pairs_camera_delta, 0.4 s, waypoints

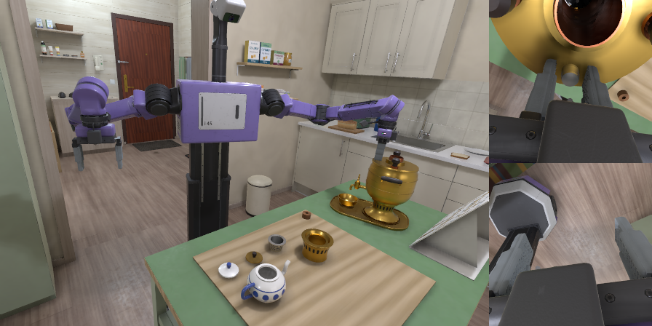R -436 6 778, -6 94 34, -94 6 -34, 94. L 576 -29 1098, -6 94 33, -49 26 -83, 32. Base. Camera 578, 6 -94 -34

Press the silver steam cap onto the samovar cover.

R: position x=+0 y=+0 z=+0 | L: position x=+3 y=-39 z=-25 rotation rx=+0.4 ry=-7.8 rz=-2.8 | base forward=+0 left=+0 turn_left=+0.0
